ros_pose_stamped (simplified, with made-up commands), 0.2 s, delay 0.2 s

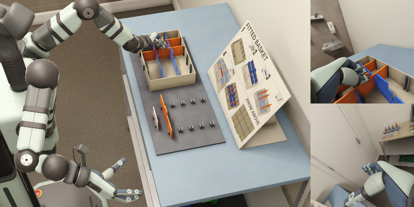R 316 -453 365, 92 30 -26, 20 -92 -34, 81, tips 13 -10 103, 18 89 104, 3 90 105, -11 90 102. L 631 318 85, 62 -5 -78, -23 -97 -12, 0, tips 13 -34 105, 18 -47 107, 3 -45 105, -10 -41 103. Base. Camera 226 -1112 1432, 16 63 -76, 96 -27 -2
right_pose: {position: {x: 0.3158, y: -0.4533, z: 0.3648}, orientation: {x: -0.794, y: 0.017, z: -0.574, w: 0.199}}
right_gripper: {position: 0.0806}
right_thumb: {thumb_x: 0.0125, thumb_y: -0.0103, thumb_z: 0.1033}
right_index: {index_x: 0.0178, index_y: 0.0890, index_z: 0.1043}
right_middle: {middle_x: 0.0033, middle_y: 0.0896, middle_z: 0.1053}
right_ring: {ring_x: -0.0106, ring_y: 0.0899, ring_z: 0.1022}
left_pose: {position: {x: 0.6307, y: 0.3176, z: 0.0845}, orientation: {x: -0.936, y: 0.129, z: -0.327, w: 0.020}}
left_gripper: {position: 0.0000}
left_thumb: {thumb_x: 0.0131, thumb_y: -0.0343, thumb_z: 0.1053}
left_index: {index_x: 0.0179, index_y: -0.0467, index_z: 0.1067}
left_middle: {middle_x: 0.0027, middle_y: -0.0449, middle_z: 0.1054}
left_ring: {ring_x: -0.0103, ring_y: -0.0411, ring_z: 0.1030}
base: {forward: 0.0000, left: 0.0000, turn_left: 0.000}

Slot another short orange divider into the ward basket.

right_pose: {position: {x: 0.3157, y: -0.4533, z: 0.3648}, orientation: {x: -0.794, y: 0.017, z: -0.574, w: 0.199}}
left_pose: {position: {x: 0.6306, y: 0.3176, z: 0.0803}, orientation: {x: -0.936, y: 0.129, z: -0.328, w: 0.020}}
left_gripper: {position: 0.0012}
left_thumb: {thumb_x: 0.0132, thumb_y: -0.0331, thumb_z: 0.1053}
left_index: {index_x: 0.0181, index_y: -0.0479, index_z: 0.1066}
left_middle: {middle_x: 0.0027, middle_y: -0.0465, middle_z: 0.1054}
left_ring: {ring_x: -0.0104, ring_y: -0.0427, ring_z: 0.1031}
base: {forward: 0.0000, left: 0.0002, turn_left: 0.000}
